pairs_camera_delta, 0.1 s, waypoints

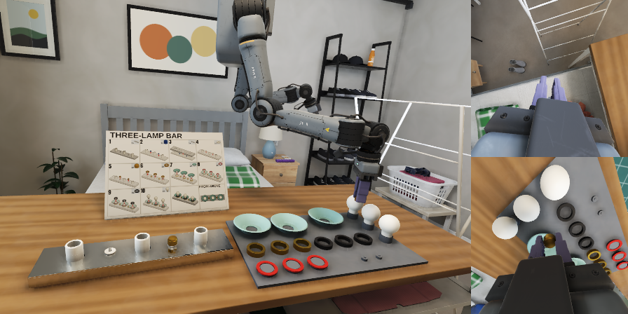R 403 129 862, -7 96 26, -19 24 -95, 25. L 467 -179 1504, 42 85 31, -15 40 -90, 14. Base. Camera 446, 8 -96 -26

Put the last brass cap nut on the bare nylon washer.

R: position x=-1 y=+0 z=+1 rotation rx=-0.1 ry=+0.7 rz=+0.3 grip=-6 | L: position x=-1 y=+0 z=+1 | base forward=-29 left=+2 turn_left=-6.3
